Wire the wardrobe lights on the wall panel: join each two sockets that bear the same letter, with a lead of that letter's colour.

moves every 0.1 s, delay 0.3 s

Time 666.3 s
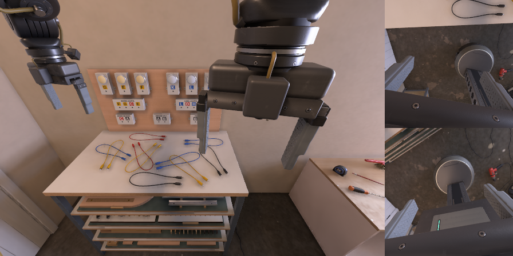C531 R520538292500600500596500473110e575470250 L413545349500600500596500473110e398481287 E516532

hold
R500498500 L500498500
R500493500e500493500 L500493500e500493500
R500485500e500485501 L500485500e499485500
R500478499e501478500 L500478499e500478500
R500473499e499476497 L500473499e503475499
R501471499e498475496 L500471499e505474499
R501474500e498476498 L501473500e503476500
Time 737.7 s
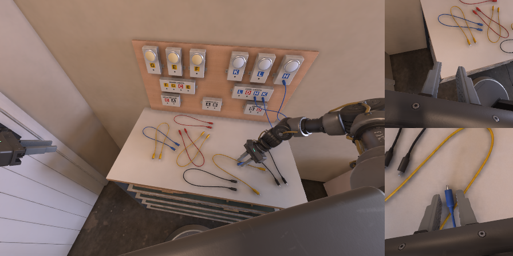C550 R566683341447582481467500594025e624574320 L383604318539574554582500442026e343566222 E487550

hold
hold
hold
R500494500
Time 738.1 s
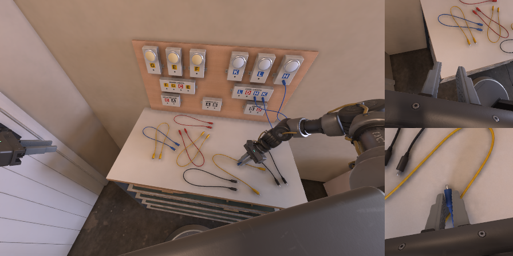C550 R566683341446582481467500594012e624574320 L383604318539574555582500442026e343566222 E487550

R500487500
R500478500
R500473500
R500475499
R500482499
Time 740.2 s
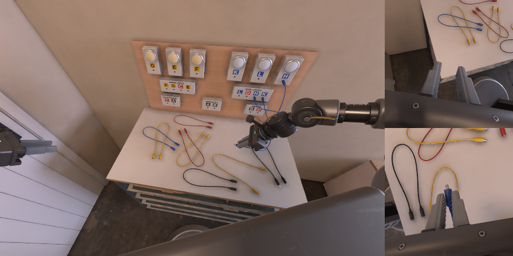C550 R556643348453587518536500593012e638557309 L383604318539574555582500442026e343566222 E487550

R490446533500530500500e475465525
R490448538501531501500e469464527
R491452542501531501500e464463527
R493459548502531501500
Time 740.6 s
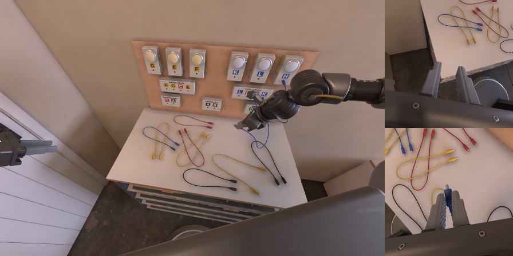C550 R551619361466586537574500567012e631544316 L383604318539574555582500442026e343566222 E487550

R496467554504531501500
R498478559505530501500
R501487562505528501500
R506497563503527501500
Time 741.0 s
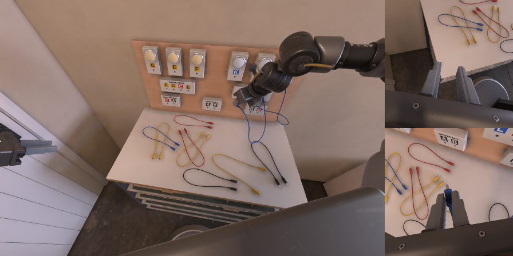C550 R549603376481585549593500537012e621534324 L383604318539574555582500442026e343566222 E487550

R509504558502524500500e459501520
R510508545501519500500e467502515
R507506530501512500500
R505504515501506500500
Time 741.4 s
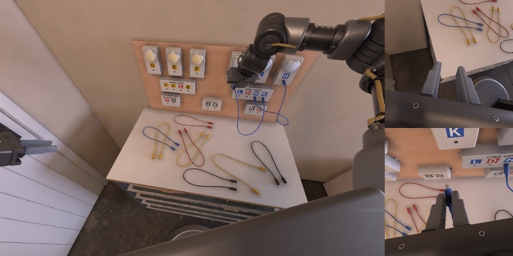C550 R550598400500583556600501500012e605530333 L383604318539574555582500442026e343566222 E487550

hold
R501501500500501500500
hold
R500501500
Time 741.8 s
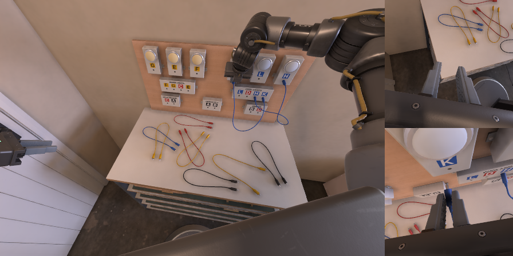C550 R552600411508582557599500485012e595530338 L383604318539574554582500442026e343566222 E487550

hold
R501500501
R503500502
R504500504
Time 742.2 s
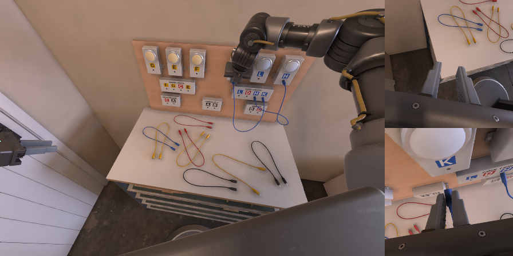C550 R552600411509582556599500484012e594531338 L383604318539574554582500442026e343566222 E487550

R504500504501500499500
R504500505
R504500505
R504499505
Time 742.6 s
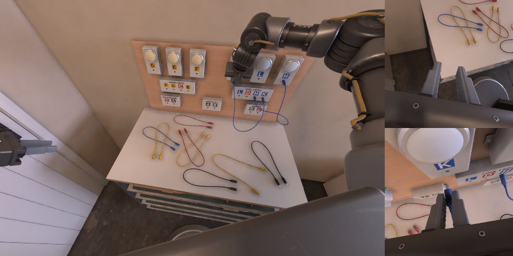C550 R553600412509582556599500484012e594531338 L383604318539574555582500442026e343566222 E487550

R503499505
R502500506501499500500
R501500506
R501500506
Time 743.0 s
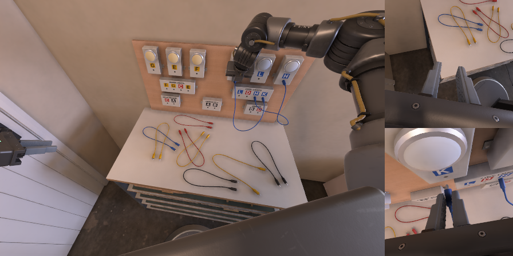C550 R554600414510582557599500484012e594531338 L383604318539574554582500442026e343566222 E487550

R501499506
R501500506
R501500506
R501500506
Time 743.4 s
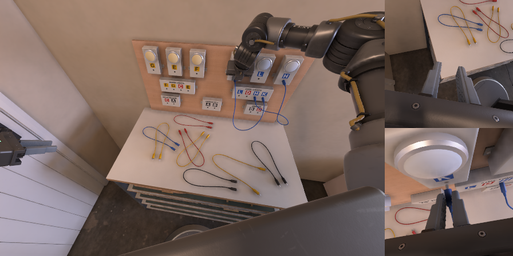C550 R555600416509581558599500485012e594532338 L383604318539574554582500442026e343566222 E487550

R501500508
R502500509
R502501510
R502501512
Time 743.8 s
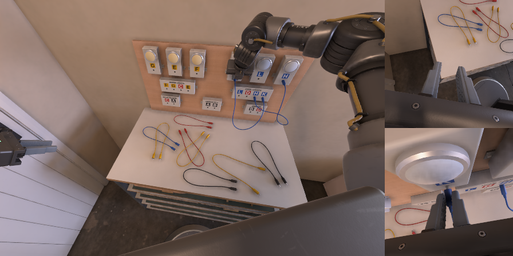C549 R555600419509581557599500485012e593532340 L383604318539574555582500442026e343566223 E487550

R502501513
R502501513
R502500514
R502500515
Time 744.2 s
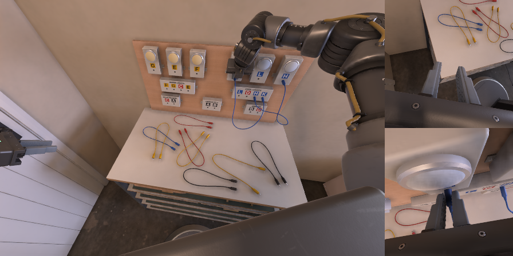C549 R555600421509582556599499485012e592533340 L383604318539574555582500442026e343566223 E487550

hold
R502501511
hold
hold
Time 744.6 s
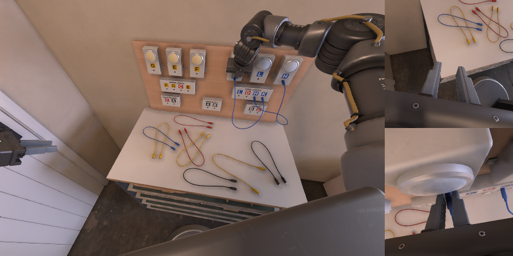C549 R556600422509582556599499485012e591533341 L383604318539574555582500442026e343566223 E487550

R501501503
R500501498
R499501496
hold
hold
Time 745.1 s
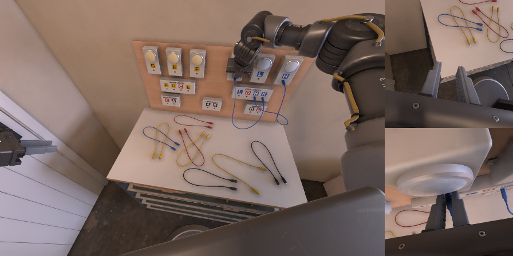C549 R556600421509582557599500485012e591533340 L383604318539574555582500442026e343566222 E487550

hold
hold
R500499499500500500500
hold
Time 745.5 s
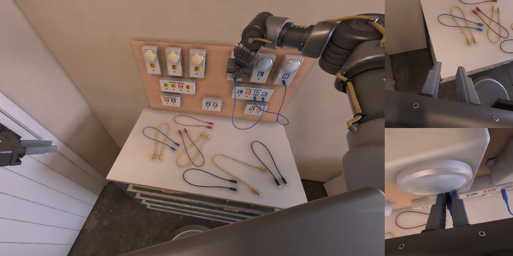C550 R555600420509581559599500485012e592533339 L383604318539574554582500442026e343566222 E487550

hold
hold
R500499499
hold
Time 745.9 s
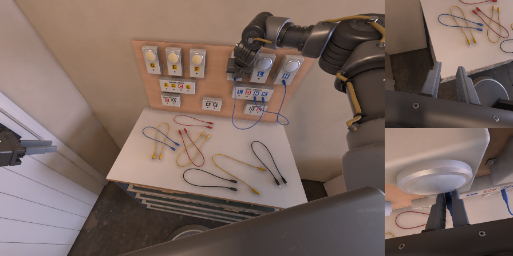C550 R556600421509580559599500485012e593533339 L383604318539574554582500442026e343566222 E487550

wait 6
R500499499500500500514
hold
hold
R500500500
R500500499
R499494493499500500500
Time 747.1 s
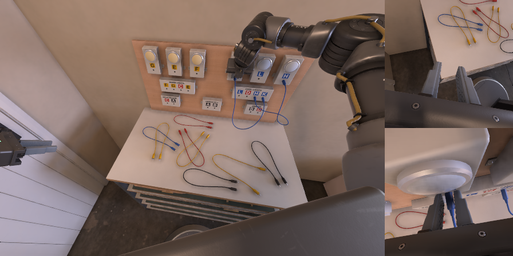C550 R555600420509581559599500485025e593533339 L383604318539574554582500442026e343566222 E487550

R497485484499498500500
R493478466499489500500
R488477450499479500500
R481490443499473500500
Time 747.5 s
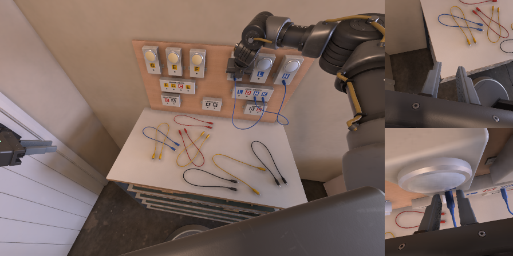C550 R555599419509581558599500485026e593532339 L383604318539574554582500442026e343566222 E487550

R472507449498473500500e527502487
R463530466497481500500e501510502
R457545485496489500500
R453555496495495499500
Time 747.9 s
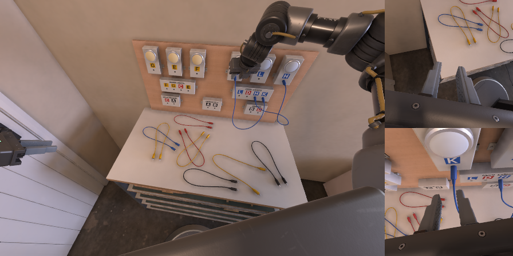C550 R549592401494581558599499512026e607529332 L383604318539574555582500442026e343566222 E487550

R453556498496497499500
R454555497497497499500e456528520
R457553496
R457553496500497501500
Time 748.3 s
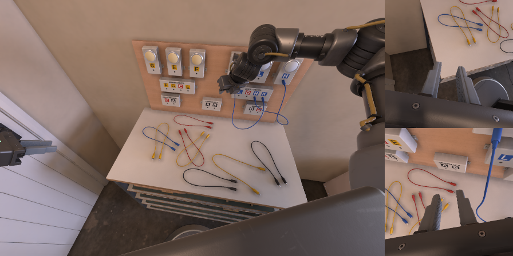C550 R536607394486584553597500526026e601535336 L383604318539574554582500442026e343566222 E487550

R456554498501497501500
R455554499503497501500e461538507
R455553499504497501500e458538503
R456552499506498502500e461538500
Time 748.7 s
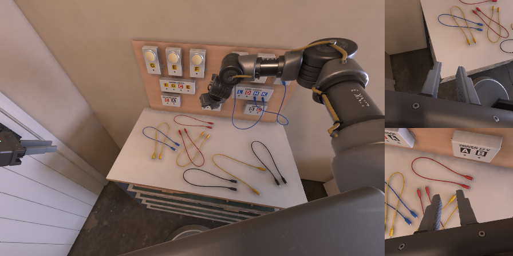C550 R518628393485585550596500529026e584547343 L383604318539574555582500442026e343566222 E487550

R456552499507497503500e460541496
R457551499507497503500
R458549499507497503500
R466538500506498502500
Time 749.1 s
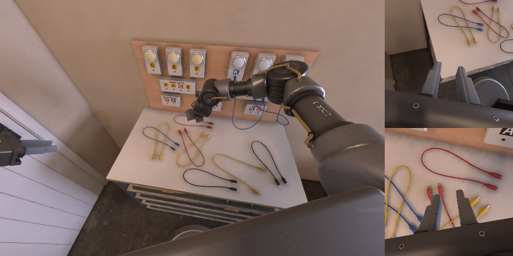C550 R498652392482582554595500533026e564566344 L383604318539574554582500442026e343566222 E487550

R477527500504499501500
R489513500
hold
hold
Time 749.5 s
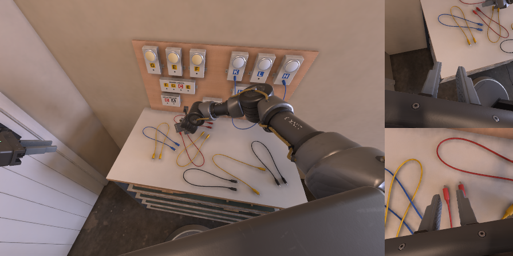C550 R483669392477577559593500536026e551580340 L383604318539574554582500442026e343566222 E487550

R501499501
hold
R499503503501499501500
R498510507e494505497
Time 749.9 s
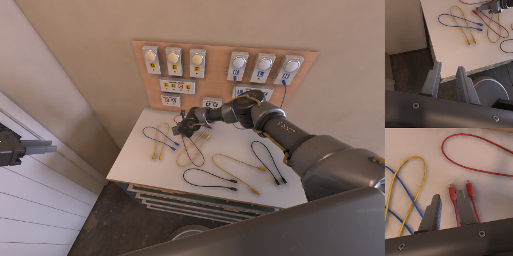C550 R481671392477577560593500536026e549581340 L383604318539574555582500442026e343566222 E487550

R499519509501499501500e489512494
R499526509e485518491
R499528506
R499521503501500500500
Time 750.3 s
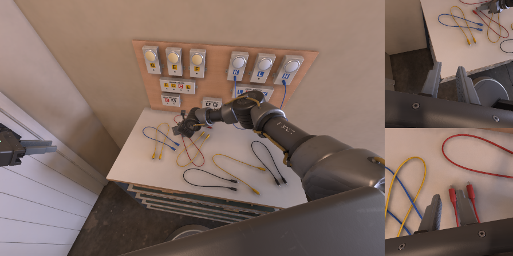C550 R481673393476576561593500537026e549582339 L383604318539574555582500442026e343566222 E487550

R500512500
R501505499
R501501500500500500475
hold
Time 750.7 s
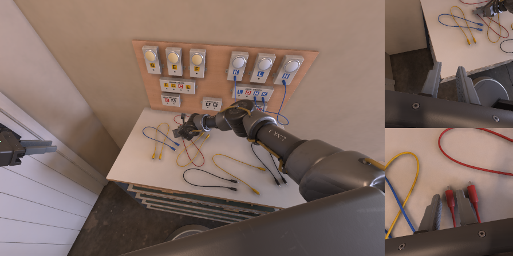C550 R481682396476575561593500537026e544589335 L383604318539574554582500442026e343566222 E487550

hold
hold
hold
hold
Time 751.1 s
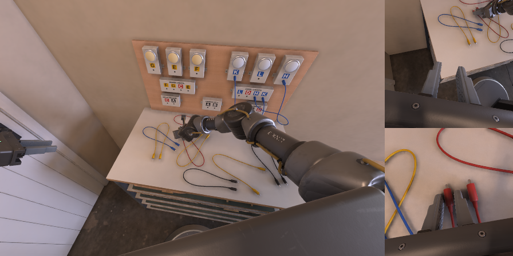C550 R481684396476575561593500537012e543590335 L383604318539574555582500442026e343566222 E487550

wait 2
R500489500
R500475500
R499455502500499500500e516467516
R499442502500498500500e518458518
R497433504501497500500e517453517
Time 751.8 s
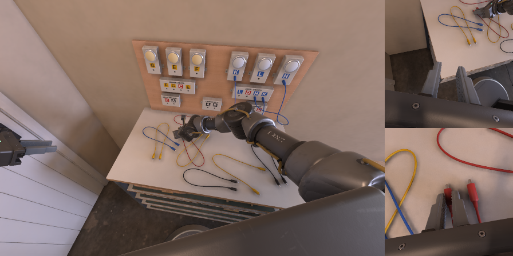C550 R481681396476575561593500537011e545587336 L383604318539574554582500442026e343566222 E487550

R497430504501497501500e516453514
R496430505501496500500e514453511
R496431505501496500500e512455508
R496431505500496500500e510455506
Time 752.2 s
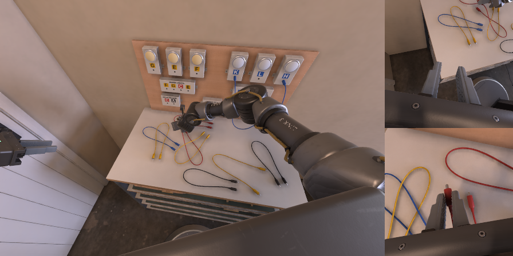C550 R480659397473574561592500540011e552570343 L383604318539574554582500442026e343566222 E487550

R497430505500496501500e510453503
R496430505501496501500
R496431504501497500500
R497431504501497500500e503458497
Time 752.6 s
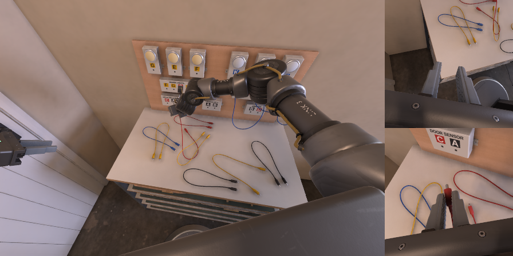C550 R479635398470574561590500544011e556557345 L383604318539574554582500442026e343566222 E487550

R496430504500497500500e502456494
R496430505500497500500e502457492
R497431504501497500500e500460491
R497430504501497501500e500461490
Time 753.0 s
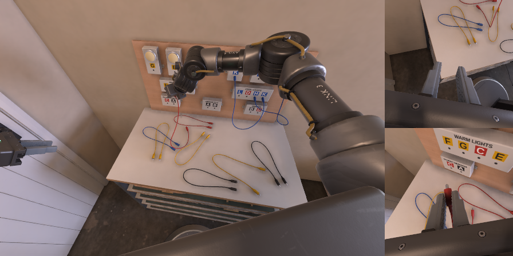C550 R477608400467573560588500548011e558540345 L383604318539574554582500442026e343566222 E487550

R497431503501497501500e498462488
R497431504501497500500e493463487
R497432503501497500500e491464485
R497431504500497500500e489465483
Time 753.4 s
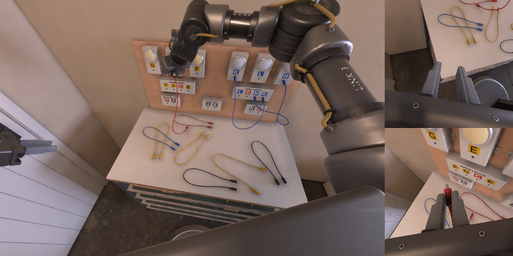C550 R476581402464572559585500552011e559524341 L383604318539574554582500442026e343566222 E487550

R497430504501497501500e485465482
R497431503501497501500e481467480
R497437503501497500500e477470478
R498450502
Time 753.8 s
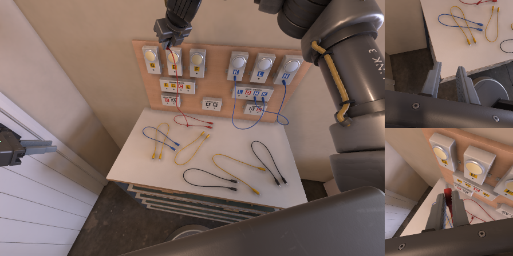C550 R475554403461572558583500556011e556510336 L383604318539574554582500442026e343566222 E487550

R499466502501499500500
R499483501
hold
hold
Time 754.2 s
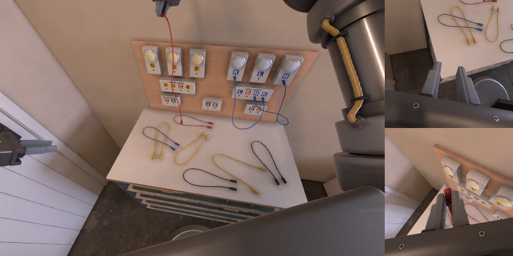C550 R473529405458571557581500559011e548498328 L383604318539574555582500442026e343566222 E487550

hold
R501500500
hold
hold
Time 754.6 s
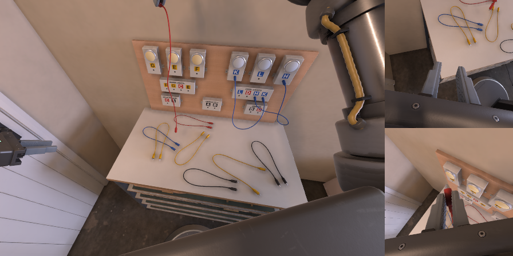C550 R473525405458570557581500559011e545496326 L383604318539574554582500442026e343566222 E487550

hold
hold
hold
hold
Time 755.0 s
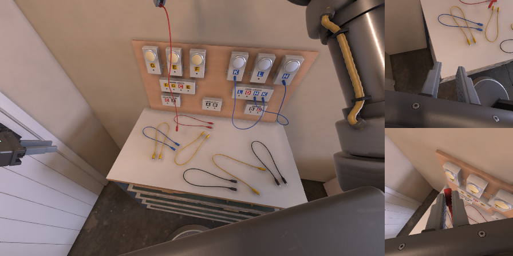C550 R473525405458570557581500559011e545496326 L383604318539574555582500442026e343566222 E487550

hold
R509501493
R520501485
R538501474
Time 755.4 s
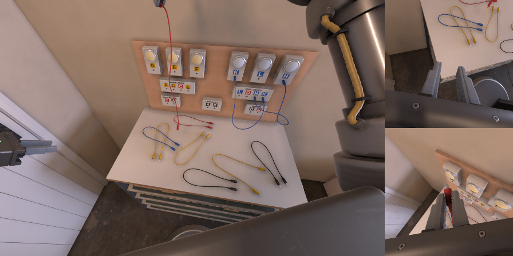C550 R473525405458570557581500559011e545496326 L383604318539574554582500442026e343566222 E487550

R551502464
R559502459e575496494
R560503457e573493484
R558507458e569497481
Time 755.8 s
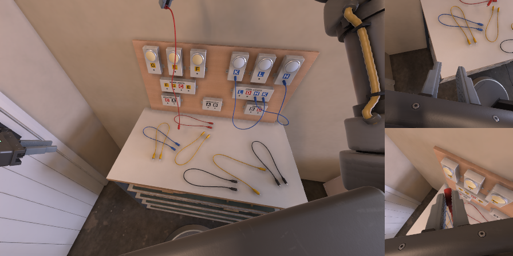C550 R480525400458570558581499559011e558495327 L383604318539574554582500442026e344566222 E487550

R555514460e565507483
R550529468e559518489
R543545478e550528495
R532560491e537535503
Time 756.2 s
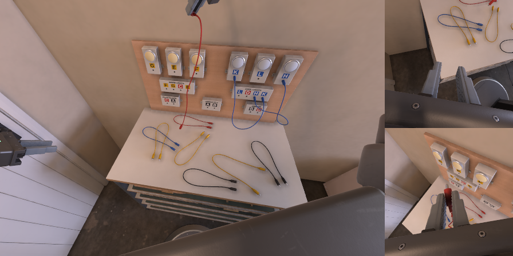C550 R502527384458570558581500559011e586494323 L382604318539574554582500442026e343566222 E487550

R522567500e527538508
R517570502498501500500e522541510
R518567500e522544508
R525566497499503500500e524543503
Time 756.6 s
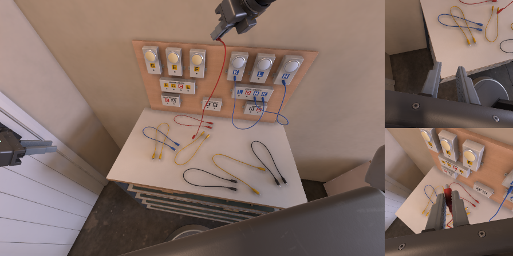C550 R520542375458570558581500559011e606504321 L382604318539574555582500442026e343566222 E487550

R531564494500504499500
R536562491500505499500
R538560490499505499500
R540559488498506500500
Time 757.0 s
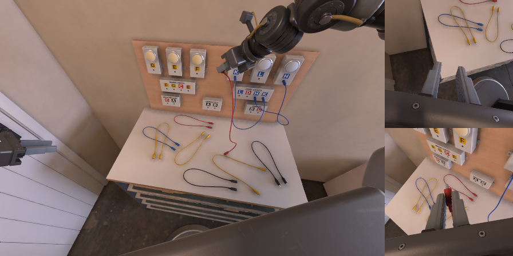C550 R528569375459571557582500557011e616520324 L383604318539574554582500442026e343566222 E487550

R540557488499506500500
R542557487499506499500e531535474
R542556487499506499500e530531472
R542557486499507499500
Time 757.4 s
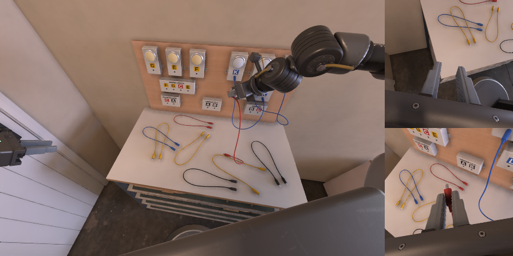C550 R542593371464572559586500551011e627536320 L383604318539574554582500442026e343566222 E487550

R541557486499507500500
R542558486499506500500
R543558487499506500500
R542557487499506500500
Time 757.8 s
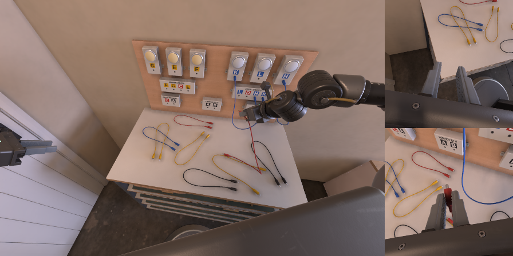C550 R558615366470573561590500544011e638550309 L383604318539574554582500442026e343566222 E487550

R542557488499507500500
R542555494499508500500
R540553504499511499500e497515502
R534541528499516499500e487513521
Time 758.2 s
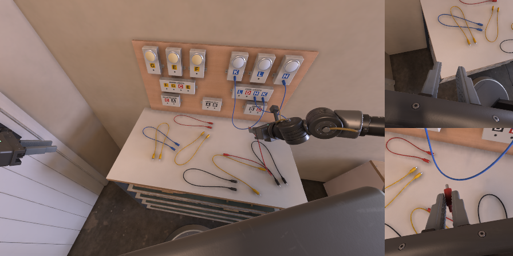C550 R574638361476574562593501536011e647559296 L383604318539574554582500442026e343566222 E487550

R524526551500521500500
R518514567500524500500
R515508570500524500500
R513499570500520500500e465507542
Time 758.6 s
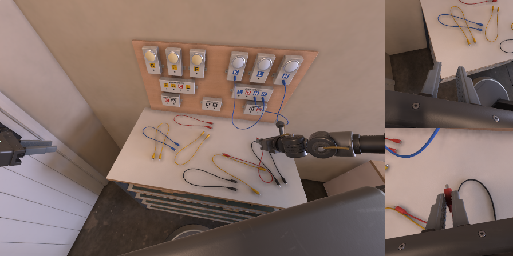C550 R590658363486575564598500522011e646565296 L382604318539574555582500442026e343566222 E487550

R511491564500514500500e468502536
R508486549500508500500e476498526
R504487532e486496515
R502491516
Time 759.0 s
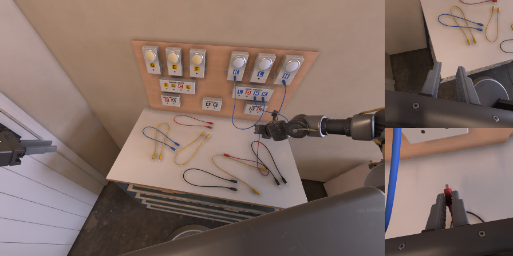C550 R597663389505575565600500492011e634570311 L383604318539574554582500442026e343566222 E487550

R500495506
hold
hold
hold
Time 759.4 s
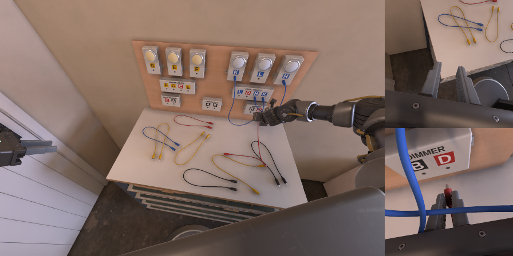C550 R599659403510575565599500485011e627569318 L383604318539574554582500442026e343566222 E487550

hold
hold
R502499502
R503499503
